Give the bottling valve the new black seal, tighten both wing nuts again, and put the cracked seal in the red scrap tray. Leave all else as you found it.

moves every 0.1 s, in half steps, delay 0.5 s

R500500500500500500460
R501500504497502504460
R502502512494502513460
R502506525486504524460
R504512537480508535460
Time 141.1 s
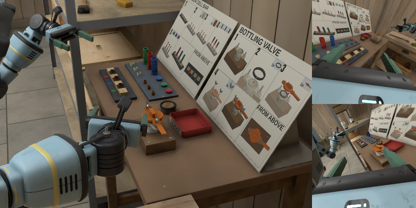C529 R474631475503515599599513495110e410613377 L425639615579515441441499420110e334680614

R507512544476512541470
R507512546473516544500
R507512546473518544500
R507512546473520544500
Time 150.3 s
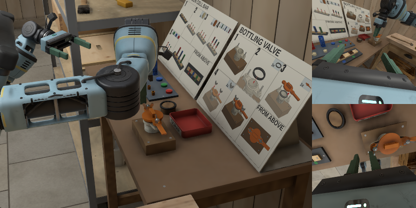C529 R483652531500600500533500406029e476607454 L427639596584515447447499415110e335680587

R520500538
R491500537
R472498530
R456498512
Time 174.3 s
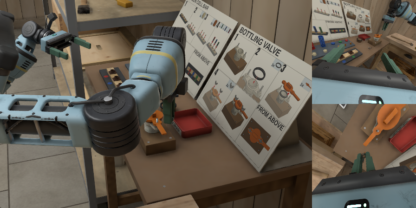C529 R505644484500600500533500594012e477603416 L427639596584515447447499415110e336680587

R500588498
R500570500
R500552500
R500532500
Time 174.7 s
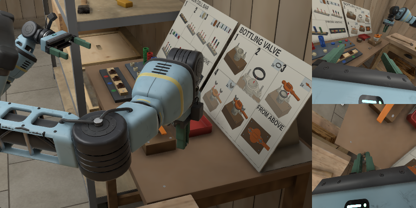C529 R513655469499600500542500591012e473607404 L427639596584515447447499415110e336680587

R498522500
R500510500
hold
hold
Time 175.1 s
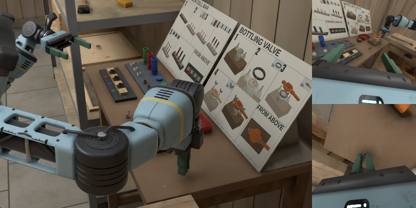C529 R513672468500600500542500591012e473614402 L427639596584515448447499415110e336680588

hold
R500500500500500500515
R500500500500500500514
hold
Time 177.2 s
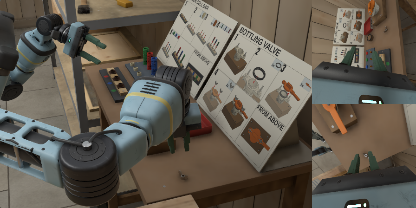C529 R510657474509597524599490501026e469612394 L451635575584538461464592513049e354673603

R500500500 L545504447602548487500
L543504446601552489500
L544506445600554493500
L542506444600556495500
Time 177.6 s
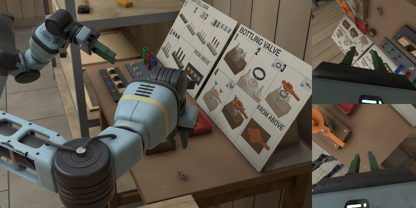C529 R510655476513594531594499465026e467613391 L463634564582549471495556583049e371661613

L540508444599558499500
L536510443596560502500
L534510442595562506500
L534512444595564508500
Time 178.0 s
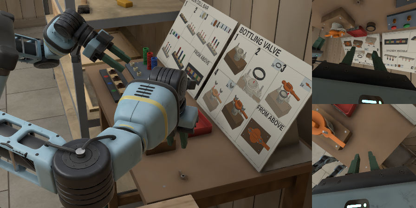C529 R509655476512594532593500464026e467613390 L473635552579559483534482592049e391648615

L532514442594566512500
L530516441591566515500
L528516441589566517500
L525518444586566520500
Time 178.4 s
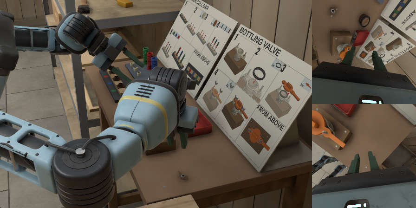C529 R510655476512594532593500464026e467613390 L481638539574567495564431535049e410633608

L520516449575560520500
L516514457563550519500
L512512468546538515500
L509508479528526511500
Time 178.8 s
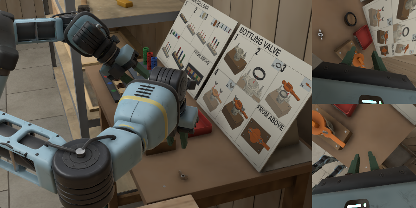C529 R510655476512594532593500464026e467613390 L489641527569572509566442452049e425617596

L505504489515514508500
hold
hold
hold
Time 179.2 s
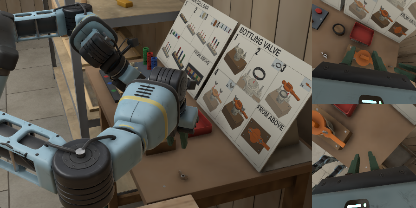C529 R509655476512594532593500464026e467613390 L493645517564574520541489409049e433605581

L499508498500502500500
L497520495
L497530493500504500500
L497536493e500512498
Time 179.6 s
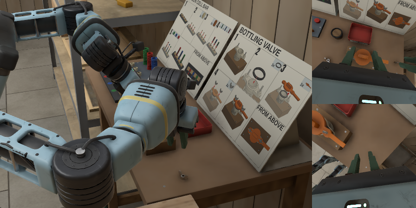C529 R509655476512594532593500464026e467613390 L494646514563575522532500405049e434602576

L499532496
L500522498
L500512500
L500504500
hold
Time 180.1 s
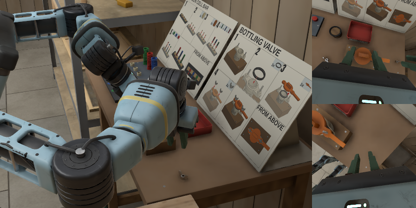C529 R509655476512594532593500464026e467613390 L493649514563575520531500405049e434604576

L500500500500500500460
L500500500500500500460
L500500500500500500460
hold
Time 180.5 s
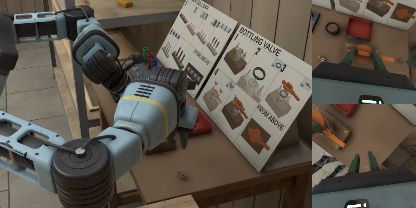C529 R510655476512594532593500464026e467613390 L493654513564575520530500405049e435606576

hold
hold
L500490500
L500480500
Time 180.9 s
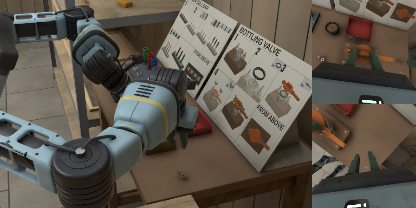C529 R509655476512594532593500464026e467613390 L493655513564575520530500405035e435606576

L500468500
L497460503
L489460520
L478468540
L464480566
R500500502500500500540 L454492584
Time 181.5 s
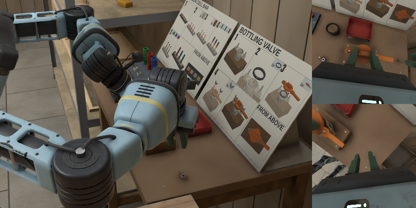C529 R510655476512594532593500464026e467613390 L493653513564575520530500405035e435605576

R498498510502500499540 L449498593
R493496521505500497540 L447498596
R485492540509500496529 L446498598
R476490560514500495500 L446500598e426496589
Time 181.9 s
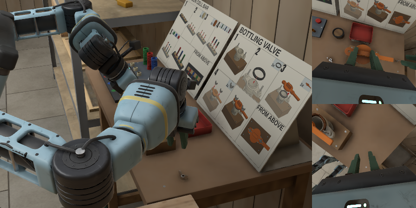C529 R510655476512594532593500464026e467613390 L491645517564574520530500405035e433601580

R469486579516500493500 L446500598e416494585
R462482592520500492500 L446498598
R460480600523500491500 L446496598
R461482598523500491500e519508543 L449498595
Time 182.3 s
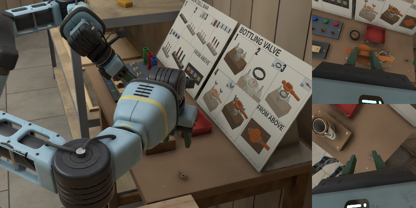C529 R509654477513593533593500464049e467613391 L482643534564574520530500405035e423601600

R466484584520500492500e516506539 L456498582
R474486566516500493500 L464498566
R483490545512500494500 L475500544
R490494526507500497500 L485500527
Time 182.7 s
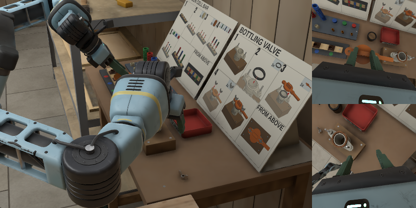C529 R502651494517588545593500464070e470615396 L468643558564574520530500405035e404600619

R495498511504500499500 L493500513
hold
hold
hold
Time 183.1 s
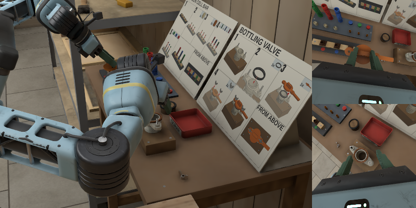C529 R495647512522579557593500464070e473617405 L458642576564575520530500405035e382602631

R500510500500500500496
R500520500
R500530500
R502534500
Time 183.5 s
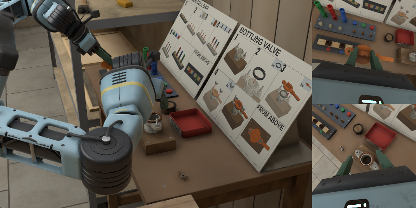C529 R493647516523577560593500464070e474618407 L456642580563575520530500405035e377602632

R500532500
R500522500
R500512500
hold
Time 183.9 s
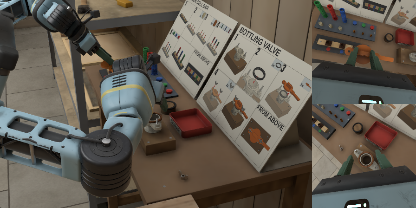C529 R493649516523576560593500464066e474619407 L456642580563575520530500405035e377602632

hold
R500500500500500500492
hold
R500500500500500500492
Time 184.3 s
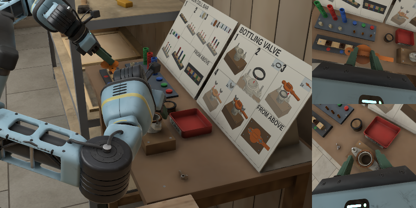C529 R493655516523577560593500464066e473622407 L456642580563575520530500405035e377602632

R500500500500500500492
hold
R500500500500500500492
hold
hold
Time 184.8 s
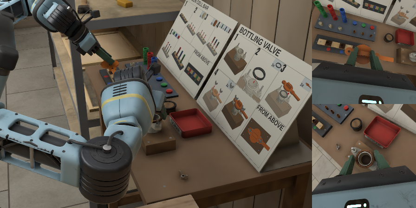C529 R493656516523576560593500464058e473623407 L456642580563575520530500405035e377602632

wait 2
R500490500
R502478500
R509464504498506501500
R522460513495518503500e514470528
R553472529493540503500e522470565
R582492544491560502500e523480594
R595500551494570501500e519488611
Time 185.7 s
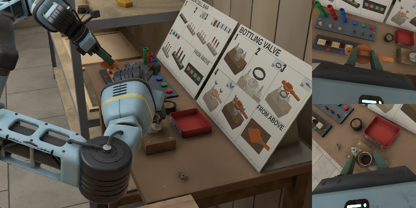C529 R493655516523576560593500464054e473622407 L456642580563575520530500405035e377602632

R597500551499574496500e510490615
R589516548504570493500e501500611
R578532543505560489500
R549552526504538491500
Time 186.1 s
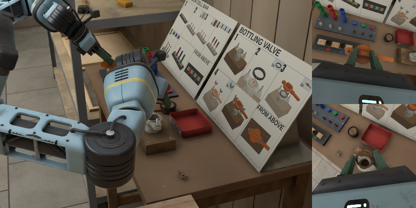C529 R499648519530579554587501450054e476617414 L456642579563575520530500405035e377602632

R522558511503518495500
R508548502
R500532500
R500514500
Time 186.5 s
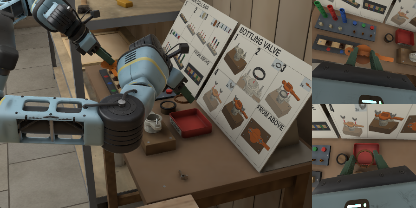C529 R519649531553579530550500413054e478615438 L456642580563575520530500405035e377602632

R500506500
hold
hold
R499512498
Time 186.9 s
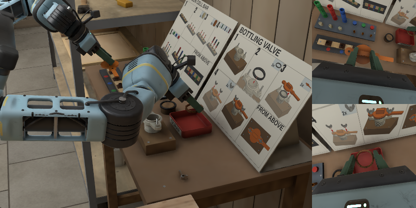C529 R526659534560577521533500406054e476620447 L456642580563575520530500405035e377602632

R497524497
R495536495
R495542495
R497538497
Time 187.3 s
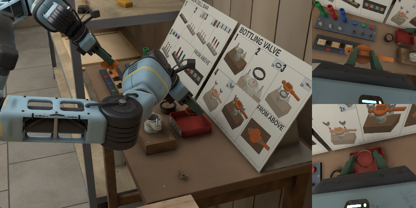C529 R526662534560577521533500406054e476621447 L456642580563575520530500405035e377602632

R500524500
R500512500
hold
hold
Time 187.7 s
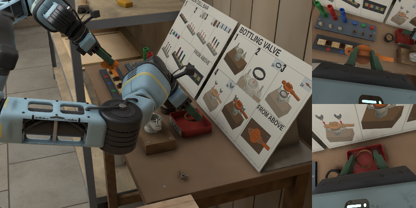C529 R525668533560577521533500406054e476624447 L456642580563575520530500405035e377602632

R500500500500500500515
R500500500500500500509
hold
hold
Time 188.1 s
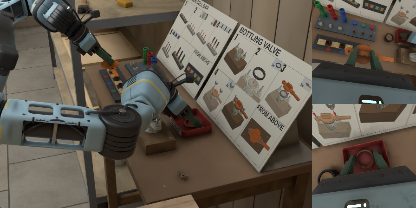C529 R525672533560577521533500406054e475627446 L456642580563575520530500405035e377602632

R500498500
R500492500
R500482502
R497466503500498500500
R491454512500492500507
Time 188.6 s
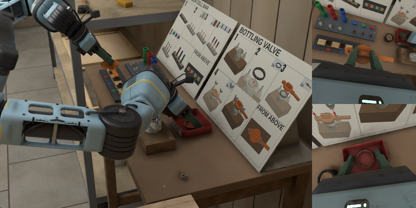C529 R525672533560577521533500406063e475627446 L456642580563575520530500405035e377602632

R472462539498478501500
R452476565497464503500
R441484577499456504500e498486526 L500500502
R443486577500456502500e496490526
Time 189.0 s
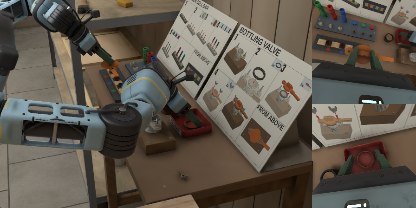C529 R525670534560577521533500406063e475626446 L456642580563575520530500405035e377602632

R450490566502462499500e496494524
R459494552502470499500
R474494533502478499500
R485496521502486499500
